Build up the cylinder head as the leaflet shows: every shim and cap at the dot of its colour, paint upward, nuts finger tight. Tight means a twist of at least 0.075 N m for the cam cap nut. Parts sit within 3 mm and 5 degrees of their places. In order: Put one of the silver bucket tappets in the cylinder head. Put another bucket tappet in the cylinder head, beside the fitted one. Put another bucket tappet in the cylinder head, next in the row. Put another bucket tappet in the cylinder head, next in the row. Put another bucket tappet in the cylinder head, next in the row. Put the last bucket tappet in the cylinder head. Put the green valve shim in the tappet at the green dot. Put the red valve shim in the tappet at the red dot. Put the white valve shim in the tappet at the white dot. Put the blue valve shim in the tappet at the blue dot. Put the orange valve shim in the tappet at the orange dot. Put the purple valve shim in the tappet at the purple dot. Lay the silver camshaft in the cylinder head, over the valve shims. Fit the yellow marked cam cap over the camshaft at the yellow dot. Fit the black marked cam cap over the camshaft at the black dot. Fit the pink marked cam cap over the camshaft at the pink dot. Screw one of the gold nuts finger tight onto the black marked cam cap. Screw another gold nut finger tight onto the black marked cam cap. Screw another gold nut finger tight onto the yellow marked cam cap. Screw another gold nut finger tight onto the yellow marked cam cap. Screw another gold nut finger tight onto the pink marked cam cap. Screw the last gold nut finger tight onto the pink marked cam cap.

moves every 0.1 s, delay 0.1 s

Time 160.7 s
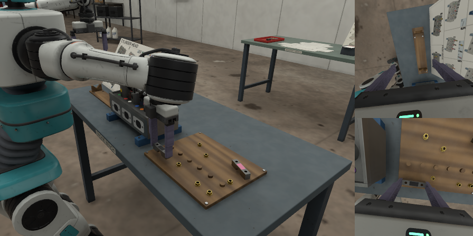C526 R489619436500600500556500417079e498536363 L399577570500600500581500559128e326524560

R494454517500518500500
R492453522500523501500
R491454524500525501500e510480528
R492454524499526500500e510478530
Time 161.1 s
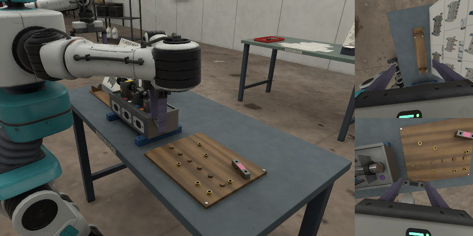C526 R485596446500600500525500403079e502529372 L399577570500600500581500559128e326525560

R491456527500527500500e508478534
R488461533500528500500
R486469539500529500500
R484478544501529500500
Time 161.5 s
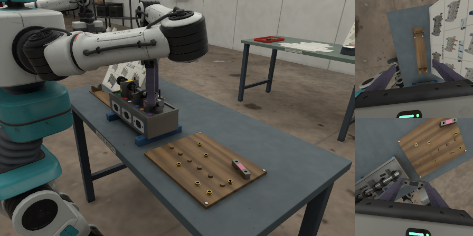C526 R480579460500600499482499402079e505519390 L399577570500600500581500559128e326524560

R483487547501528500500
R483494549501527500500e495485551
R482499550501526500500e491486550
R482501550501526500500
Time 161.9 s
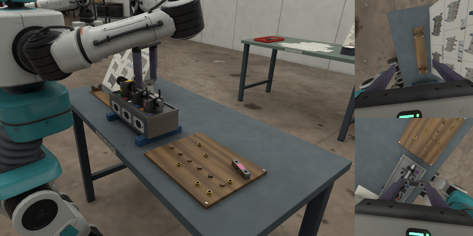C526 R473575479500600499448499415079e504514408 L399577570500600500581500559128e326524560

R484504547501524500500
R486507543502521500500
R491511529502515499500
R495513515501508499500
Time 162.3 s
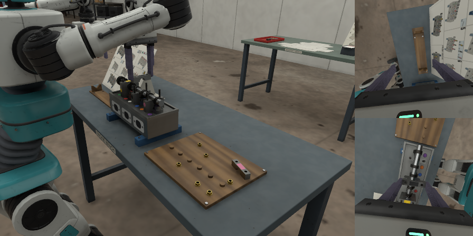C526 R466578499500600499421500439079e497511431 L399577570500600500581500559128e326524560

R499509506501503500500
hold
hold
hold
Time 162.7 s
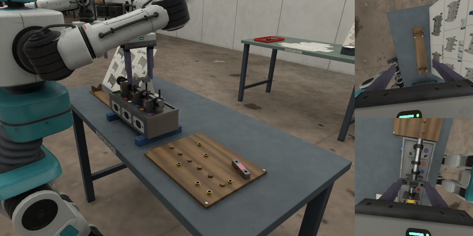C526 R466580500500600500419500441079e497512432 L399577570500600500581500559128e326524560

hold
R499503500
R499506500
R500509500
R500510500
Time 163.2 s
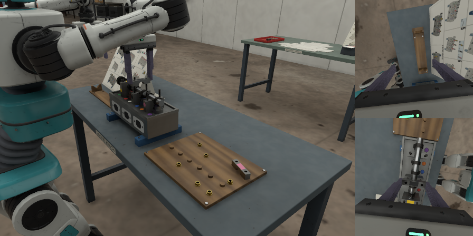C526 R465583501500600500419500441079e497514432 L399577570500600500581500559128e326524560

R500511500
R500513500
R500513500
R500511500
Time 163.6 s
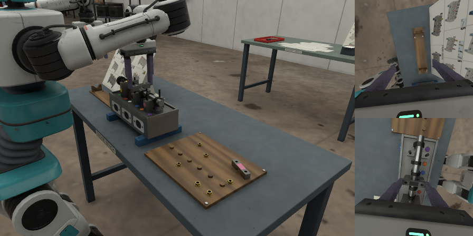C526 R465588501500600500419500441079e497515433 L399577570500600500581500559128e326524560

hold
R500502500
R500501500
hold
R500501500500500500510
R500501500500500500509
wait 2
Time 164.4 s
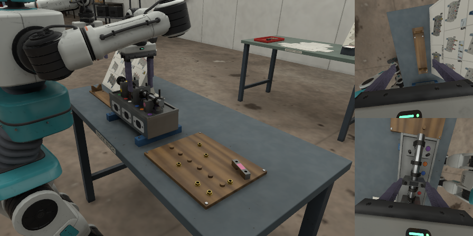C526 R465590501500600500419500441079e498517433 L399577570500600500581500559128e326524560

hold
hold
hold
hold
R501491499
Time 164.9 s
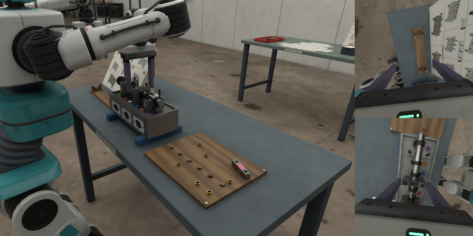C526 R465590501500600500419500441088e498517433 L399577570500600500581500559128e326524560

R503480497500498500503
R512472489500495500500e502486486
R521471480500492500500
R530481470500488500500
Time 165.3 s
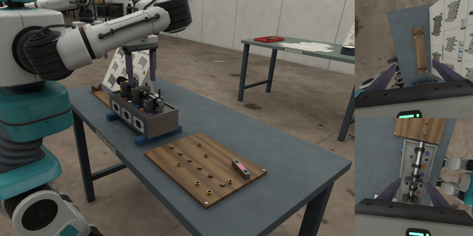C526 R469581497500600500423500437088e498513430 L399577570500600500581500559128e326524560

R536494464499485500500
R539502462499484500500
R539507462499485500500
R539511462500485500500e506511456
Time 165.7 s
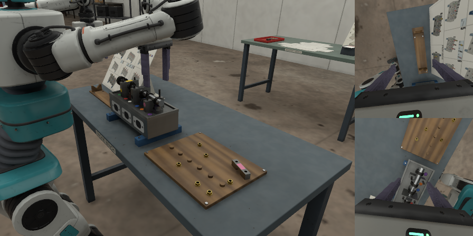C526 R485578482500600500439500421091e504515411 L399577570500600500581500559128e326524560

R538514462499484500500
R537516463499484500500
R537518464499484500500
R537519465500484499500
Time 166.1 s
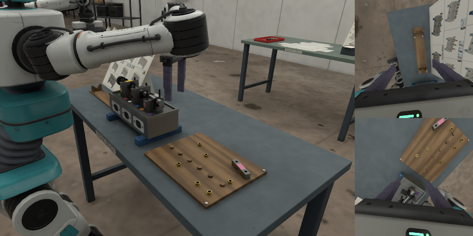C526 R504586463499600500462500407091e505523388 L399577570500600500581500559128e326524560

R537519464500484499500
R536519464499485500500
R537519465499485500500
R537519465500484499500
